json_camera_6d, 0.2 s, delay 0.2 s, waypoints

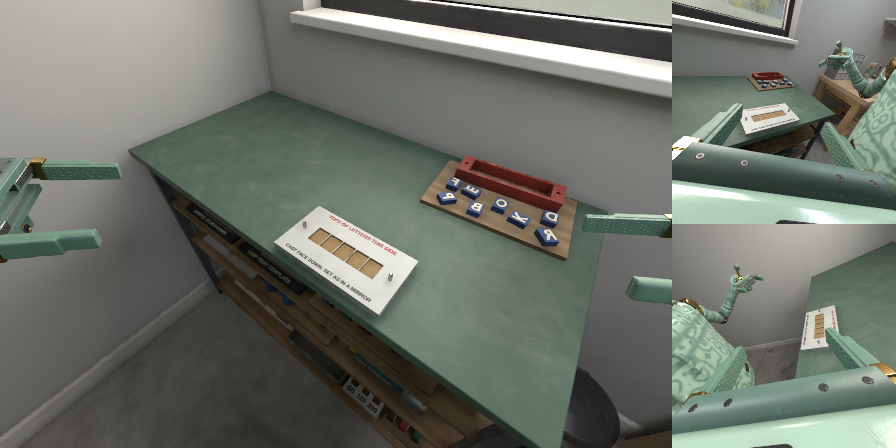R 294 29 299, -93 -6 36, 35 -48 81, 110. L -277 -26 333, 93 -7 36, 30 70 -65, 110. Base. Camera 495, 0 -70 -72
{"right": {"position": [0.294, 0.029, 0.299], "rotation": [-0.125, -0.875, -0.468, 0.348, -0.480, 0.805], "gripper": 0.110}, "left": {"position": [-0.277, -0.026, 0.333], "rotation": [0.201, -0.712, -0.673, 0.303, 0.698, -0.649], "gripper": 0.110}, "base": [0.000, 0.000, 0.000]}

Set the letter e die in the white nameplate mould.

{"right": {"position": [0.293, 0.028, 0.299], "rotation": [-0.126, -0.875, -0.468, 0.349, -0.480, 0.805], "gripper": 0.110}, "left": {"position": [-0.278, -0.027, 0.334], "rotation": [0.200, -0.713, -0.672, 0.303, 0.698, -0.649], "gripper": 0.110}, "base": [-0.005, -0.030, 0.063]}
